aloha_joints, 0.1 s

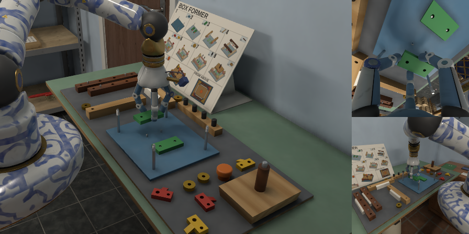R joints -65 67 -82 117 73 73 128, 458 57 78, 0 0 -100, -100 -7 0, 43, tips 0 -31 147, 26 14 147, -26 14 147. Torso joints 580. Base. Camera 1 -744 609, 48 71 -51, 84 -54 3
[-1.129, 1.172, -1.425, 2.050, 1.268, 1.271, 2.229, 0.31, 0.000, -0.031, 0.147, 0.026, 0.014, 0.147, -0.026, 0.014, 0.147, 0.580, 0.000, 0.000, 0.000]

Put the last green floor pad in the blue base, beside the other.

[-1.055, 1.197, -1.391, 2.057, 1.307, 1.249, 2.201, 0.20, 0.000, -0.028, 0.146, 0.018, 0.011, 0.145, -0.018, 0.011, 0.145, 0.579, 0.000, 0.000, 0.000]
